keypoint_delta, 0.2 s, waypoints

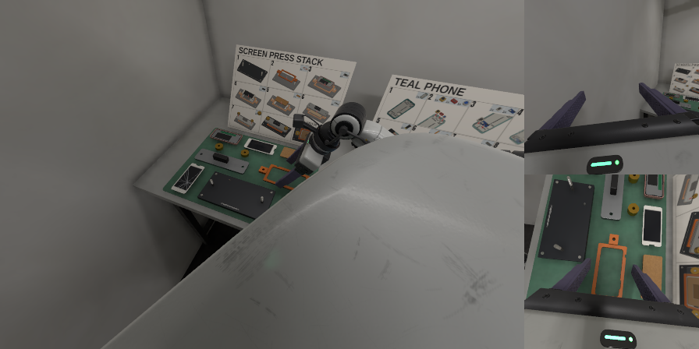R 77 471 375, -41 90 18, 40 0 92, 97. L -480 78 -120, -31 11 94, 95 0 31, 128. Base. Head -42 52. Camera 505, 0 79 61, 100 0 0

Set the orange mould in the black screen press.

R502500497499500500498500500 L500500500 B500500500 E500500
